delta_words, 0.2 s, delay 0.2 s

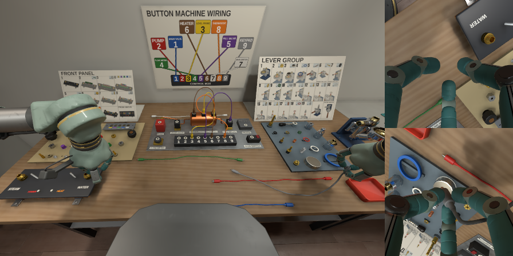R 521 404 244, 29 92 28, -96 28 6, 10, tips 0 -14 147, 11 6 148, -11 6 147. L -307 399 226, -30 96 0, -96 -30 0, 25, tips 0 20 147, 17 -10 147, -18 -10 147. Base. Head 0 42. Camera 549, 0 68 74, 100 0 0

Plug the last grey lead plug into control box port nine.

R left 9 away 30 tipaway 4 cw 1 tipleft 5 close 10t500501499i497498498m504498498 L right 0 close 1t500500500i500500500m500500500 B500500500
